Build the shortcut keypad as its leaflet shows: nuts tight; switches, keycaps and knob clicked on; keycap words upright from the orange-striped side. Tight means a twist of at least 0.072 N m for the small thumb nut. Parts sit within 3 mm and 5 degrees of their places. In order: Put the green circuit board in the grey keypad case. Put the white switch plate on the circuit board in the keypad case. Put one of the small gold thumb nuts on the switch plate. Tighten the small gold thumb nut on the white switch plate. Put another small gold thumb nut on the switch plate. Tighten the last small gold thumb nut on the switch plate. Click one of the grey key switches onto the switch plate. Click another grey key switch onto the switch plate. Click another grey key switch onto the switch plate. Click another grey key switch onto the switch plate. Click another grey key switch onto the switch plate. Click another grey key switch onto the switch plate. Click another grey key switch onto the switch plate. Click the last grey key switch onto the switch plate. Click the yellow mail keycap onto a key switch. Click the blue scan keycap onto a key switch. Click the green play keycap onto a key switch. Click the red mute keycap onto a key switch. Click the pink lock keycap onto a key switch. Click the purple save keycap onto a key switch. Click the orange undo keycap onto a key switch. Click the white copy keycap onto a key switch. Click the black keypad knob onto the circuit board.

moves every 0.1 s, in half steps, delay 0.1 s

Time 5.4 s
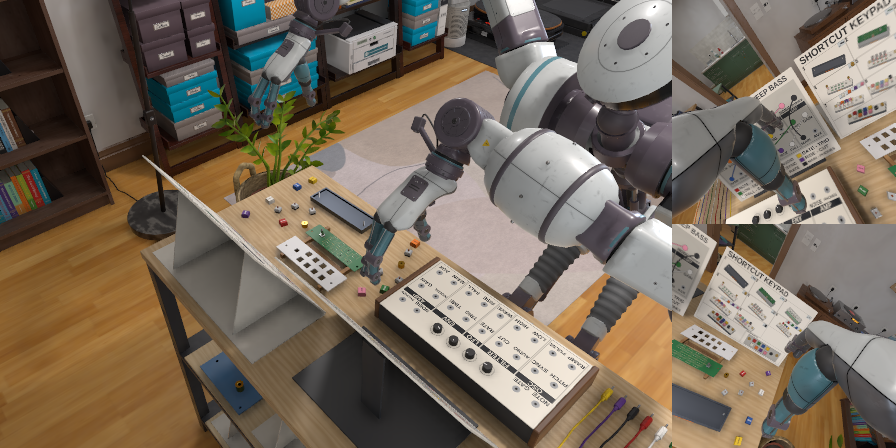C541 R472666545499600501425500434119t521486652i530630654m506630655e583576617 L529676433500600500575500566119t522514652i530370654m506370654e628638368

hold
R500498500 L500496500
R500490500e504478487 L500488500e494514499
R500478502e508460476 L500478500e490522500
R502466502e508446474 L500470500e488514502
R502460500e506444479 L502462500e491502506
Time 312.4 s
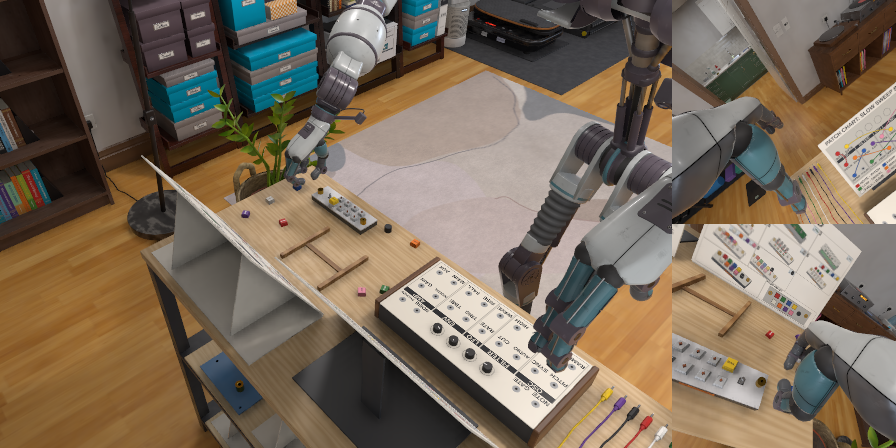C541 R478723555500600501419501441009t524537634i526578635m509554593e545624664 L569613344500600500585500552119t522514652i530370654m506370654e694604379

R460524550
R475518531500500500500
R490508514
R497504507
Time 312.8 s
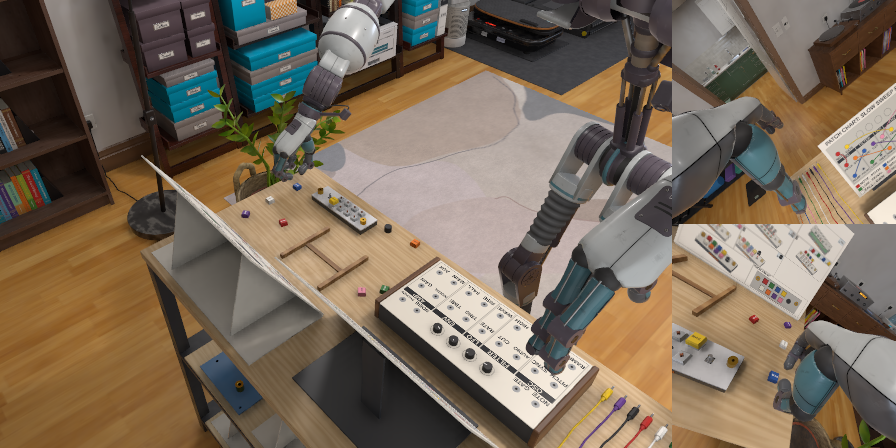C541 R472727562500600500420501440009t524537634i526578635m509554593e546623666 L569613344500600500585500552119t522514652i530370654m506370654e694604379

hold
R500502500
hold
hold
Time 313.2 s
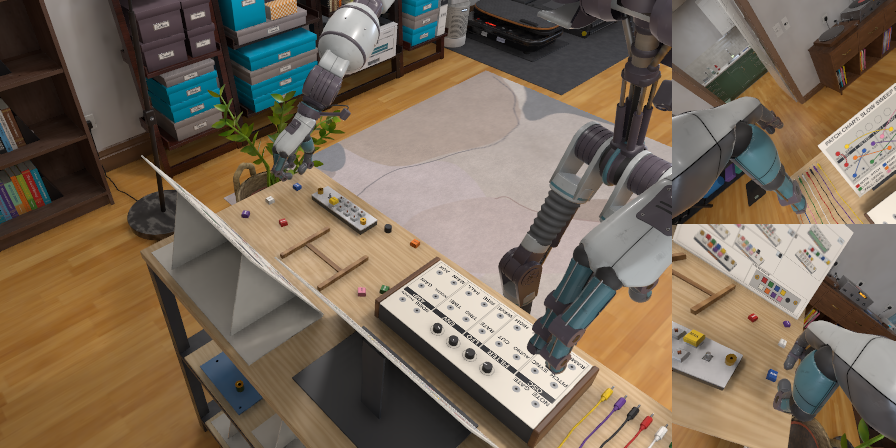C541 R472727562500600500420500440009t524537634i526578635m509554593e546623666 L569613344500600500585500552119t522514652i530370654m506370654e694604379

R503510491
R503520483
R505530481
R501528486e489510484
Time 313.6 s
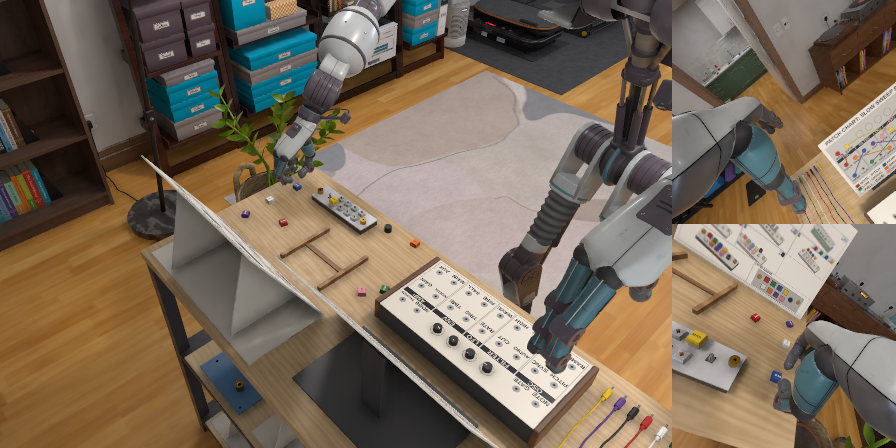C541 R472729560500600500420500440009t524537634i526578635m509554593e546625665 L569613344500600500585500552119t522514652i530370654m506370654e694604379

R501524492
R500516498
hold
hold
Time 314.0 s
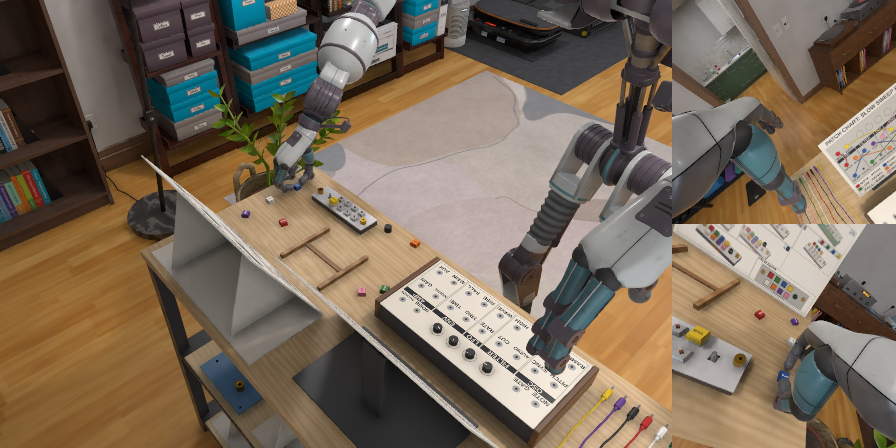C541 R472734559500600500420501440009t524537634i526578635m509554593e544626662 L569613344500600500585500552119t522514652i530370654m506370654e694604379

hold
R500502500
hold
hold
Rt500504499i500497500
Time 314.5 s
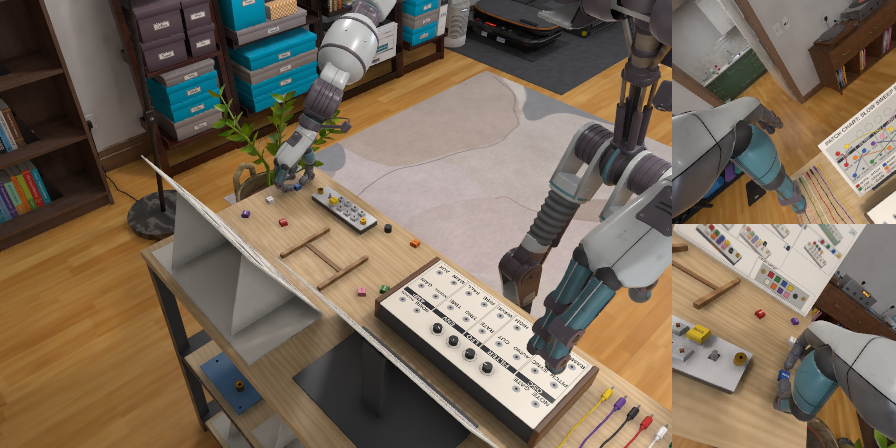C541 R472734559500600500420500440009t524537634i526578635m509554593e544627662 L569613344500600500585500552119t522514652i530370654m506370654e694604379

Rt500505499i501495500
hold
Rt500503500i501495500
Rt500499500i500499500
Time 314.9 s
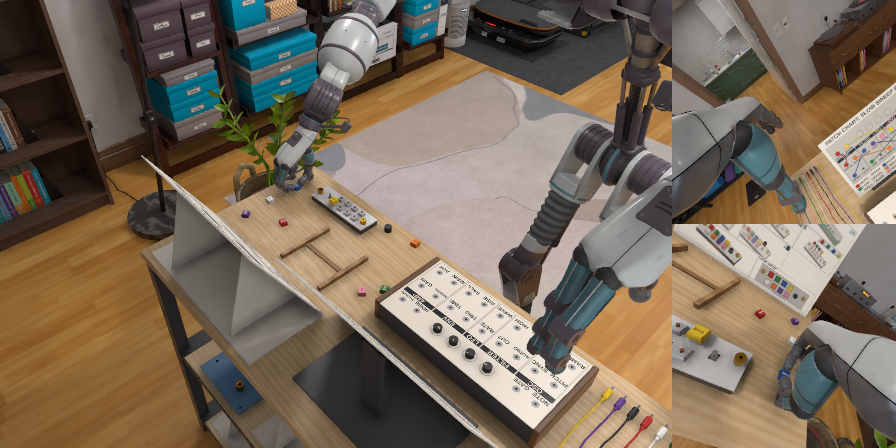C541 R472734559500600500420500440003t524541633i527574636m509554593e544627662 L569613344500600500585500552119t522514652i530370654m506370654e694604379

Rt500501499i500497498m500500498
Rt501504497i501495497m500499496
Rt501506497i501494497
R500496500t501507497i501493497m500500496
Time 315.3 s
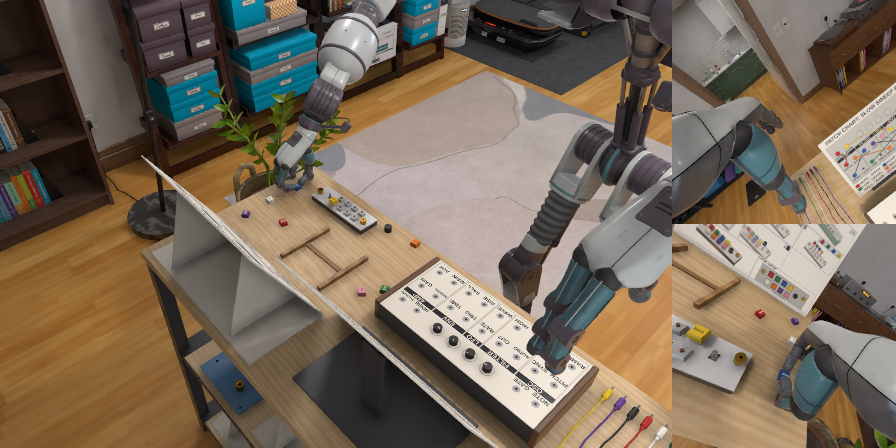C541 R472734559500600500420500440003t524541633i527573635m509554590e544627662 L569613344500600500585500552119t522514652i530370654m506370654e694604379

R502488498m500500496
R504478497m500500496
R505470495m500500496
R505474495
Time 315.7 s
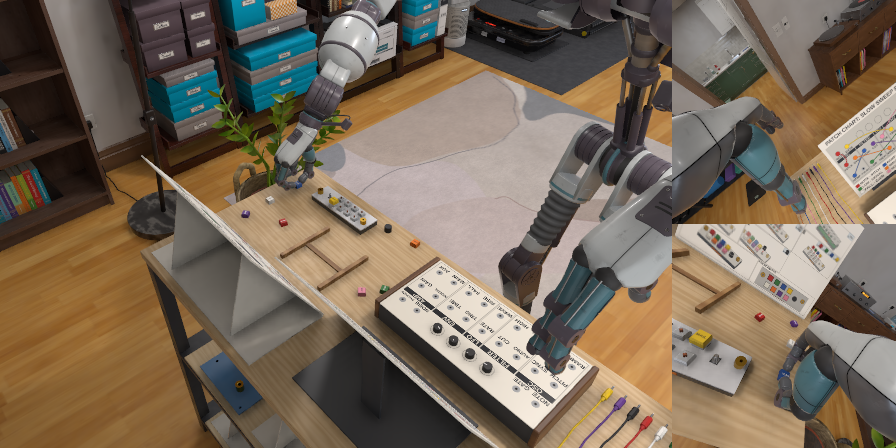C541 R473730558500600500420500440003t524541633i527573636m509554585e545625663 L569613344500600500585500552119t522514652i530370654m506370654e694604379

Rm500500496
hold
Rm500500496
hold
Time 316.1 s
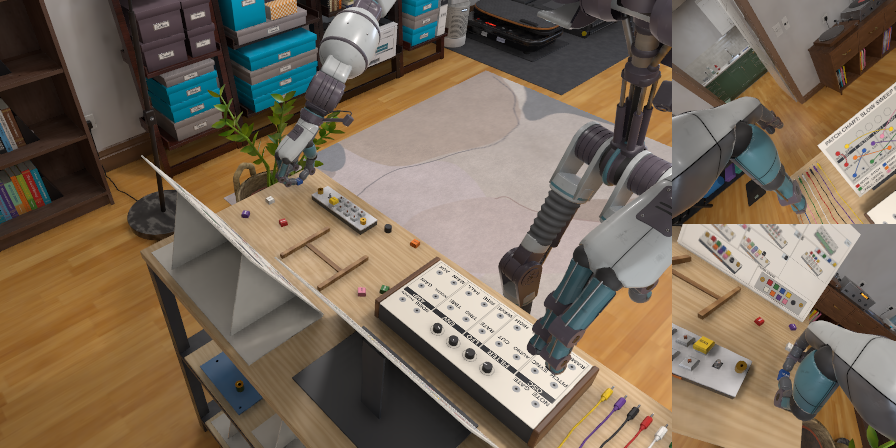C541 R473728558500600500420500440003t524541633i527573636m509554581e545625664 L569613344500600500585500552119t522514652i530370654m506370654e694604379

R505494495m500501498
R514482487
R529466470
R548452453500498500500
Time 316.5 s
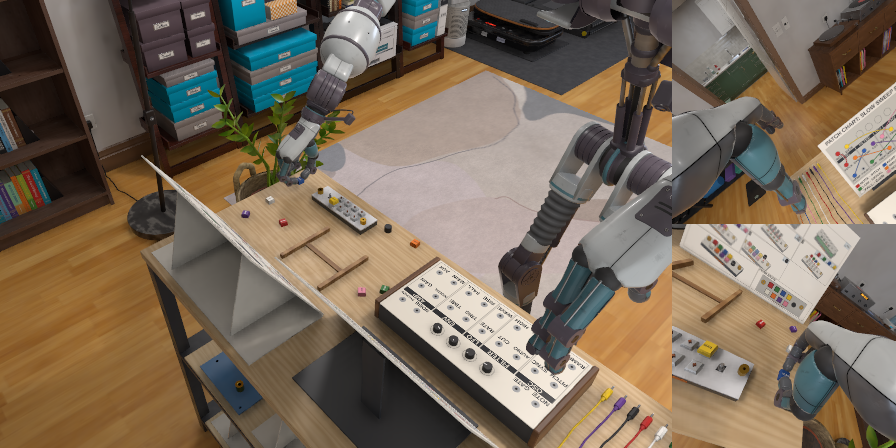C541 R475726556500600500420500441003t524541633i527573636m509555579e545625664 L569613344500600500585500552119t522514652i530370654m506370654e694604379

R568452435
R580464423e484504480
R583486420e478514467
R578500423e477522461
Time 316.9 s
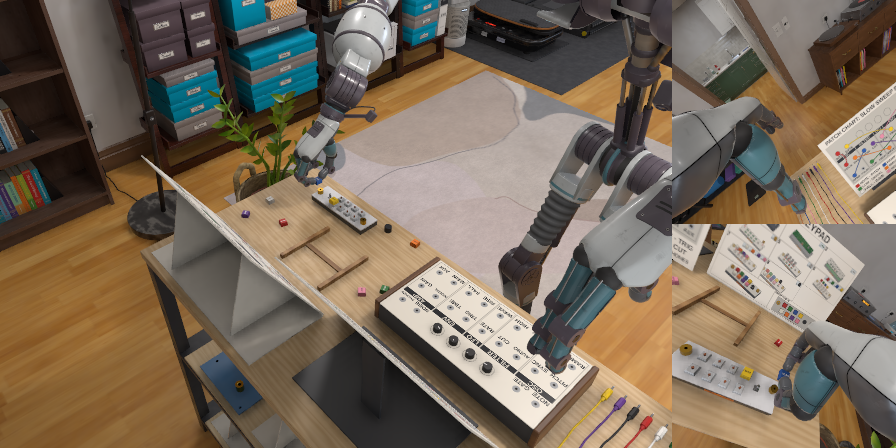C541 R489718542500600500420500440004t524541633i527573636m509555579e544625662 L569613344500600500585500552119t522514652i530370654m506370654e693604379

R564512436
R547522455
R528526475
R512522488500498500500
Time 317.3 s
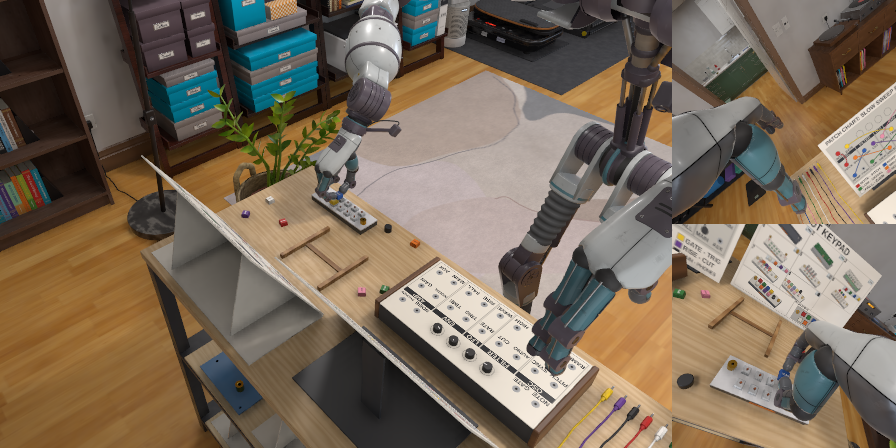C541 R501721530500600501420500440004t524541633i527573636m509555579e539631654 L569613344500600500585500552119t522514652i530370654m506370654e693604379

R504516497
hold
hold
hold
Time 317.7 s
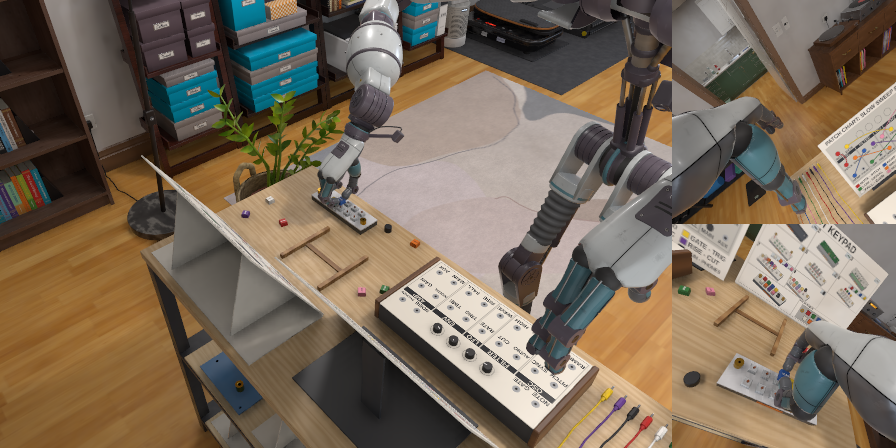C541 R502723530500600501421500439004t524541633i527573636m509555579e539632654 L569613344500600500585500552119t522514652i530370654m506370654e694604379

R500500500
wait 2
R500510500
R500518500
R500520500
R500512498
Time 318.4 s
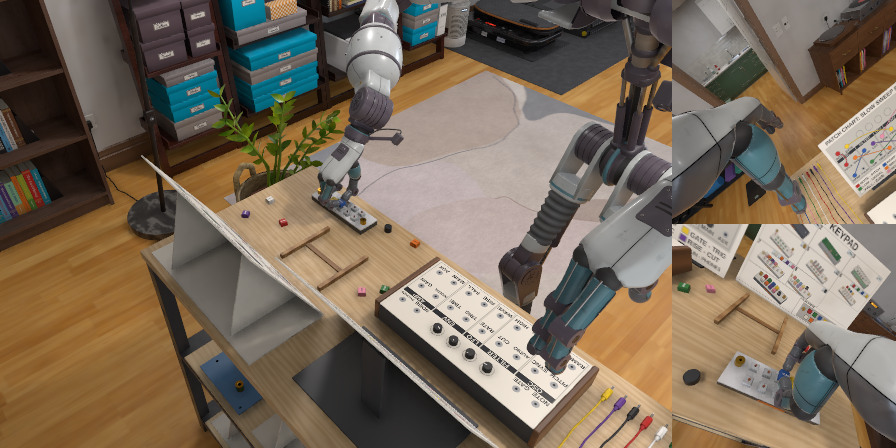C541 R502726530500600501421501439004t524541633i527573636m509555579e539633653 L569613344500600500585500552119t522514652i530370654m506370654e694604379

R500506500
hold
hold
hold
Rt500504499i501496498
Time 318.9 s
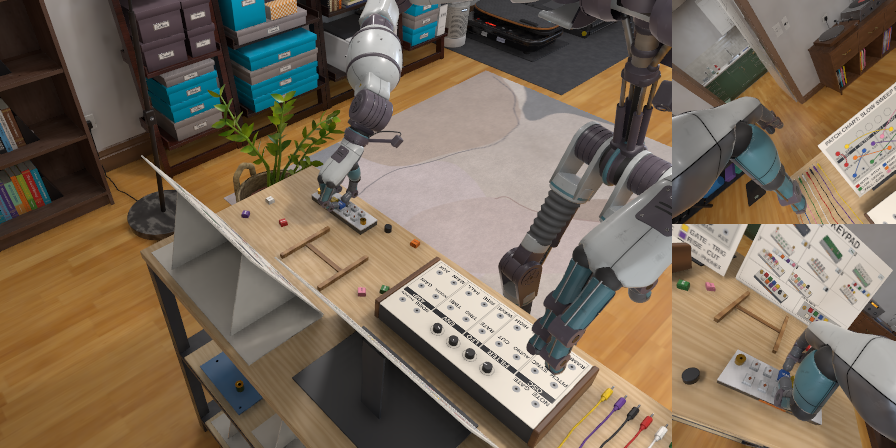C541 R502727530500600501421500439004t524541633i527573636m509555579e539633653 L569613344500600500585500552119t522514652i530370654m506370654e694604379

Rt500499500i500499500
Ri500501500
hold
Rt500499500i500502500
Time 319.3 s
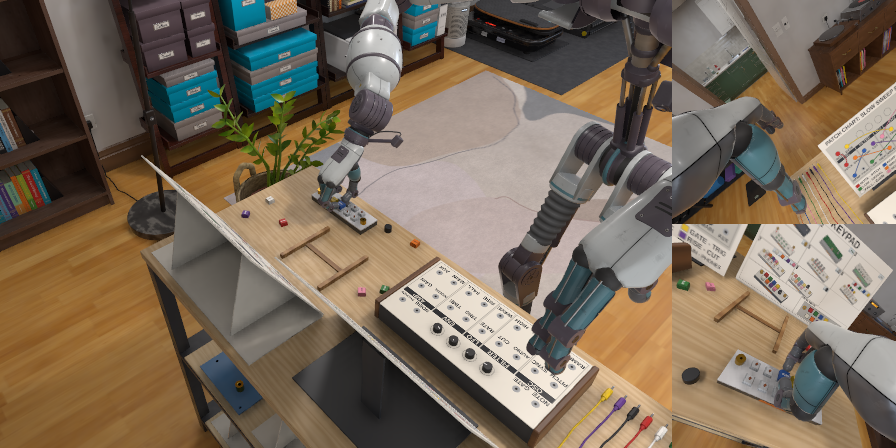C541 R502727530500600501421500439005t524540633i527574636m509555579e539633653 L569613344500600500585500552119t522514652i530370654m506370654e694604379

Rt500498500i500502500
Ri499503500m500500502
Rt500499500m500499507
Ri500502500m500498509
Rt500501500m500499509
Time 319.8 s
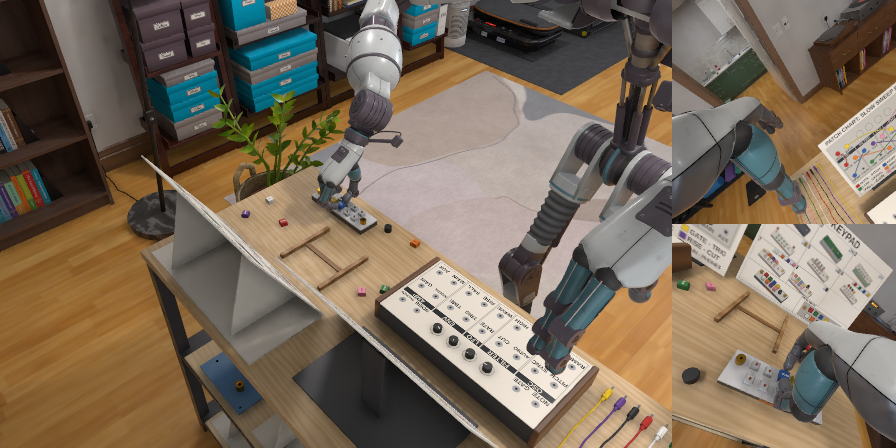C541 R502727530500600501421500439008t524538633i526577636m509554583e539633653 L569613344500600500585500552119t522514652i530370654m506370654e694604379

R500496500m500501507
R499486504m500501505
R497480509500502500500
R498480513
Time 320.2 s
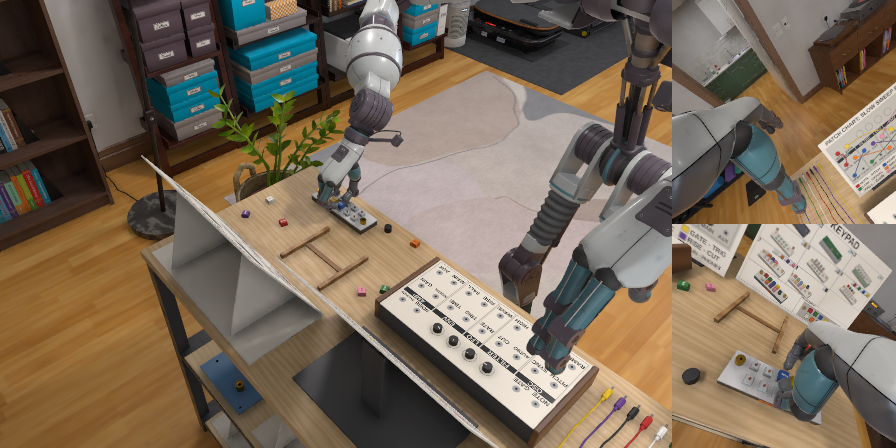C541 R502725530500600501421500439007t524539633i527578636m509554592e540632654 L569613344500600500585500552119t522514652i530370654m506370654e694604379

R498488513
hold
hold
hold
